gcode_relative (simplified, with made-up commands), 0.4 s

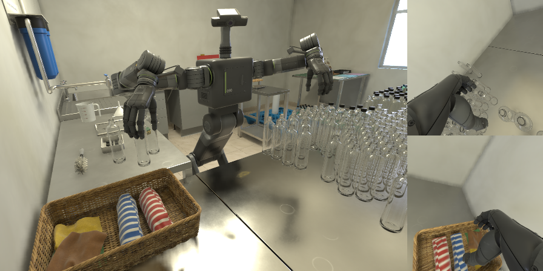R 330 -600 374, 8 -4 -100, 64 -76 8, 73, tips 15 3 124, 21 91 125, 4 91 125, -13 91 122, -27 92 108. L 427 146 404, 0 0 -100, -90 43 0, 75, tips 15 -2 125, 21 -92 125, 4 -92 125, -13 -92 122, -28 -93 108. Base. Camera 944 -806 604, -77 52 -38, 57 82 -4

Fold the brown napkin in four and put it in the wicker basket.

T1 G91 G1 X2.1 Y60.1 Z15.3 A0.6 B1.4 C8.9 S83.6
T1 M100 (thumb) 0.0 -4.3 0.0
T1 M100 (index) 0.1 4.1 0.1
T1 M100 (middle) -0.1 5.3 0.0
T1 M100 (ring) 0.0 3.5 -0.5
T1 M100 (little) 0.1 3.4 -1.4
T2 G91 G1 X-0.1 Y0.1 Z2.0 A0.0 B0.0 C0.0 S86.1
T2 M100 (thumb) -0.1 4.1 0.0
T2 M100 (index) 0.1 -4.2 0.1
T2 M100 (middle) -0.1 -4.1 0.0
T2 M100 (ring) -0.1 -4.2 0.1
T2 M100 (little) 0.5 -3.8 -1.5
